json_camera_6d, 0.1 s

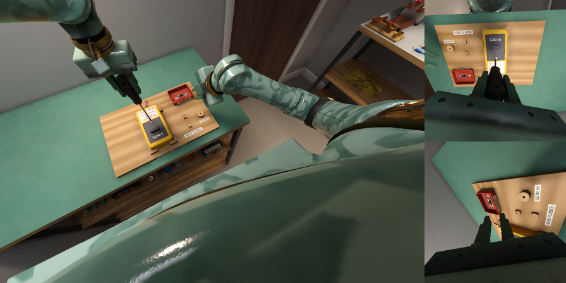R -58 -182 533, -52 -8 85, 30 91 27, 20. L -240 -149 413, 0 41 91, -97 22 -10, 32. Camera 537, 0 -41 -91
{"right": {"position": [-0.058, -0.182, 0.533], "rotation": [0.800, -0.398, 0.448, 0.303, 0.914, 0.272], "gripper": 0.020}, "left": {"position": [-0.240, -0.149, 0.413], "rotation": [0.243, 0.885, -0.398, -0.970, 0.221, -0.101], "gripper": 0.032}}

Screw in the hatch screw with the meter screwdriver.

{"right": {"position": [-0.057, -0.181, 0.533], "rotation": [0.800, -0.398, 0.448, 0.303, 0.914, 0.272], "gripper": 0.020}, "left": {"position": [-0.241, -0.149, 0.413], "rotation": [0.664, 0.682, -0.308, -0.748, 0.606, -0.270], "gripper": 0.023}}
